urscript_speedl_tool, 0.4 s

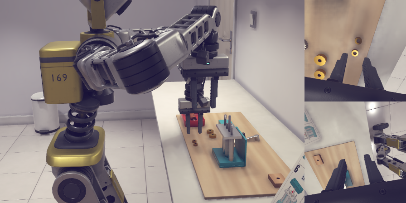R 121 289 924, 0 100 0, -100 0 -5, 36. L 141 522 1339, 0 100 0, -100 0 -6, 32. Base. Camera 581, -1 29 96, 100 3 0

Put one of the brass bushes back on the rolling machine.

speedl(in_tool([0.000, 0.000, 0.000, 0.00, 0.00, 0.00]), a=5) # right
rq_move(171) # right
speedl(in_tool([0.000, -0.002, 0.055, 0.00, 0.00, 0.00]), a=5) # left
rq_move(182) # left
set_base([0.000, 0.000, 0.000])
